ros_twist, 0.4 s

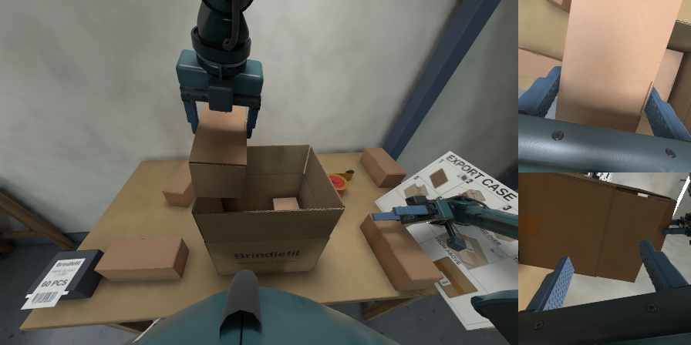R 369 -376 202, 3 100 -1, -42 2 91, 76. L 422 42 445, 31 15 -94, 3 -99 -15, 88. Base. Head -4 41. Camera 114 -6 599, 75 -5 -66, -7 -100 0

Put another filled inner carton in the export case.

right_twist: {linear: {x: 0.000, y: 0.000, z: 0.000}, angular: {x: 0.00, y: 0.00, z: 0.00}}
right_gripper: {position: 0.076}
left_twist: {linear: {x: -0.014, y: 0.000, z: -0.106}, angular: {x: 0.00, y: 0.01, z: -0.04}}
left_gripper: {position: 0.076}
cmd_vel: {linear: {x: 0.000, y: 0.000}, angular: {z: 0.000}}
head: {pan: 0.00, tilt: 0.00}
